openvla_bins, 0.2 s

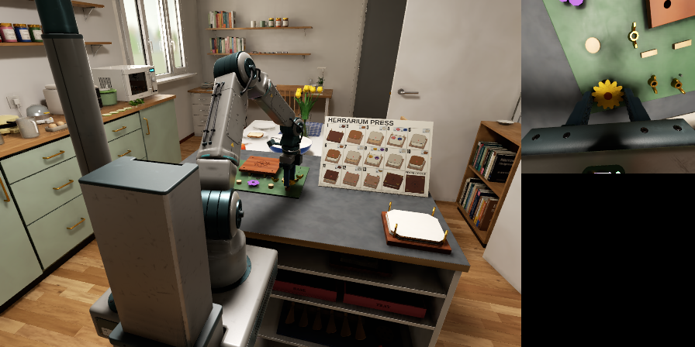R 115 27 1163, 1 91 42, 45 -38 81, 49. Base. Camera 560, -1 -91 -42

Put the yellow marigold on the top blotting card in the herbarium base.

150 127 106 128 128 128 110 128 128 128
